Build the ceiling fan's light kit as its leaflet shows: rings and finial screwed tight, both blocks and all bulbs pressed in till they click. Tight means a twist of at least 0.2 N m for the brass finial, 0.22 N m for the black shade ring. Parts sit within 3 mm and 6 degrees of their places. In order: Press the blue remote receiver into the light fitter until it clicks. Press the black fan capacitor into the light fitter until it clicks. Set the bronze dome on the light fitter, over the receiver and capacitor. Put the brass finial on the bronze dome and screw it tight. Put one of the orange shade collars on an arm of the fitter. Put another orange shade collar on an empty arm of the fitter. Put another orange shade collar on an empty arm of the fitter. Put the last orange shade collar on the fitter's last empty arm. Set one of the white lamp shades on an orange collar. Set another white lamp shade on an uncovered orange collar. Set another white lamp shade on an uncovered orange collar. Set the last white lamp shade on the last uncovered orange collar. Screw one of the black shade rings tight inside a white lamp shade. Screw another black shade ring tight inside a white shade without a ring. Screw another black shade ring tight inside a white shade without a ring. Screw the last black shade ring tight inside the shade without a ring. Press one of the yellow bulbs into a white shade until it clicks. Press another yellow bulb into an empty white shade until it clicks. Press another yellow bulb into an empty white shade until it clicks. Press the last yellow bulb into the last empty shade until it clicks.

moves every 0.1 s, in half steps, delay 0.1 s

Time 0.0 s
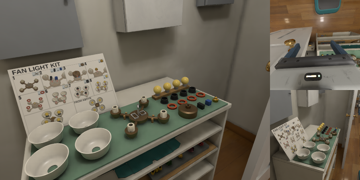C525 R644545373501600500415500448110e639453287

hold
R503500488
R507500468
R512498446
R515498430
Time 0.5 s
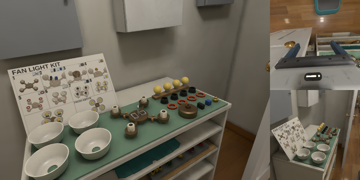C525 R645545369501600500415500448110e639453284

R513500434
R511500450
R506500472
R503500488
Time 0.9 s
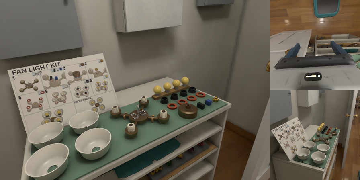C525 R648545356500600500415500448110e639451272

hold
hold
hold
B502500502
B508500507
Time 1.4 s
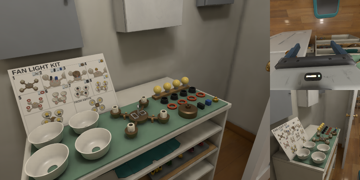C525 R648545356500600500415500448110e638451271

B515500515
B522501525
R497500503 B529501534
B536501542
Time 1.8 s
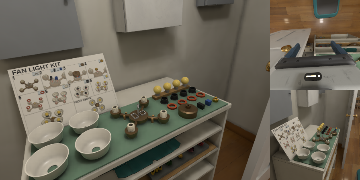C525 R641545362500600500416500445110e635451275

B542502551
B546502556
B549502562
B552504567
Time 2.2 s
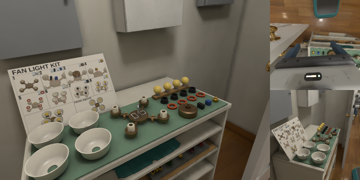C525 R619545376500600500422500437110e623451288

B553505569
R498500499 B552505569
B551507565
B548508561
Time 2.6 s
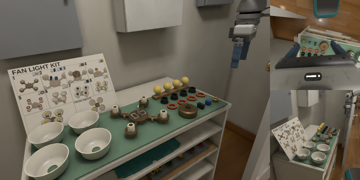C525 R588545390501600500433500426110e605451304

B544508553
B539509541
B532510529
R503500499 B525510519
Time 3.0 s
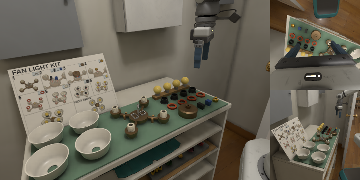C525 R559545397501600500445500417110e588451315

B519511508
B513512499
R502500501
hold
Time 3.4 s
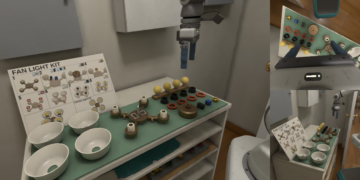C525 R550545399501600500448500414110e581451319

hold
hold
R514516508500488500460 B500500500
R532536516500474500460
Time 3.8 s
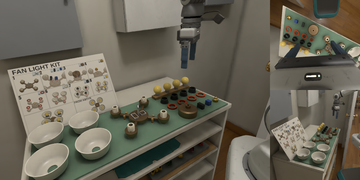C525 R551545399501600500449500414110e581451319

R552556525500458500460
R562574533500444500460
R569584536500438500460
R577588538502434501460
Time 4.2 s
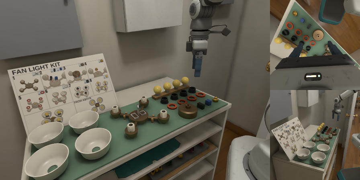C525 R562559405500600499481499402085e580451326

R578590540503432499460
R577590540501434498464
R570588535501440498500
R559584530503450499500
